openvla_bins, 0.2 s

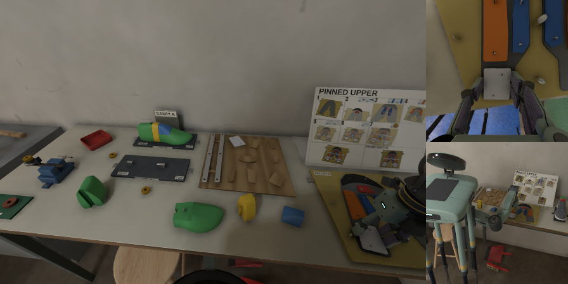R 421 241 435, 0 77 64, 96 17 -21, 52. Base. Camera 492, 0 -77 -63

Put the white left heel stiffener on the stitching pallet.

128 128 128 128 128 128 140 128 128 128
